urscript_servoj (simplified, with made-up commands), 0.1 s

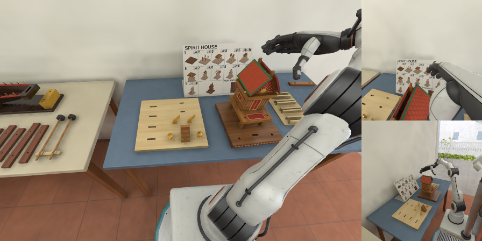R joints 52 28 63 16 117 -78, 561 -283 292, -3 69 -72, 100 6 1, 136, tips 21 -52 149, 30 176 156, 6 177 157, -18 177 152, -44 179 116. Torso joints 354. Base. Head -4 51. Camera 17 149 615, 63 -4 -78, -7 -100 0
servoj([0.9088, 0.4913, 1.1063, 0.2735, 2.0488, -1.3573])
rq_move(0)
set_thumb([0.021, -0.052, 0.149])
set_index([0.030, 0.176, 0.156])
set_middle([0.006, 0.177, 0.157])
set_ring([-0.018, 0.177, 0.152])
set_little([-0.044, 0.179, 0.116])
set_torso([0.354])
set_base([0.000, 0.000, 0.0000])
set_head([-0.0693, 0.8886])

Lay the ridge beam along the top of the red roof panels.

servoj([0.8498, 0.5547, 0.9699, 0.2485, 1.9253, -1.2693])
set_thumb([0.021, -0.053, 0.149])
set_middle([0.006, 0.178, 0.157])
set_ring([-0.018, 0.178, 0.151])
set_little([-0.044, 0.180, 0.115])
set_base([0.000, 0.000, -0.0001])
